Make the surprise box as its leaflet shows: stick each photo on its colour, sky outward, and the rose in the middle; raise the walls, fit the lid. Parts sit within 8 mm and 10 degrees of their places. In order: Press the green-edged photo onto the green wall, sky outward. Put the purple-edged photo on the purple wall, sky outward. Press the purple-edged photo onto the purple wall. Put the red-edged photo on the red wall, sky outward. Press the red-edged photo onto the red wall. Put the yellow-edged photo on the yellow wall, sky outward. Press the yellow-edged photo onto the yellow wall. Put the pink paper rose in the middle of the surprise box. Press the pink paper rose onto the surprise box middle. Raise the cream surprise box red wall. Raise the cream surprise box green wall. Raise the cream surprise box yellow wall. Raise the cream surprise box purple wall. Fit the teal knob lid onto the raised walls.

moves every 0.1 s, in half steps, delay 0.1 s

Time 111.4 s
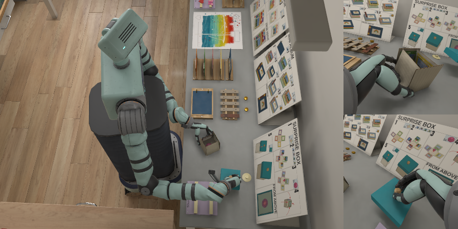C562 R547874372493587549599500515012t513527604i519552605m506552605e456847352 L524896424530557424408496461047t511500604i518410603m505469585e452861512

R461458598501466502500
R458476606503462501500
R457492611503462501500
R455502612503462501500
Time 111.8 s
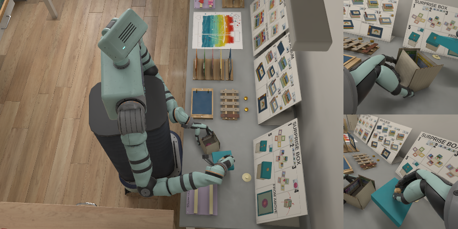C562 R538867393481587545592500539012t513527604i519552605m506552605e456847352 L524896424530557424408496461047t511500604i518410603m505469585e452861512

R456504609502462499500
R462504592500468500500
R473504566501478502500
R483502539503486501500
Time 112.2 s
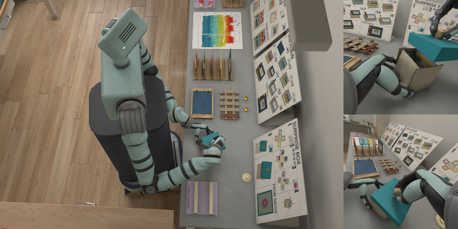C562 R530868412471587540581500559012t513527604i519552605m506552605e459848355 L524896424530557424408496461047t511500604i518410603m505469585e452861512

R492498518
hold
hold
hold
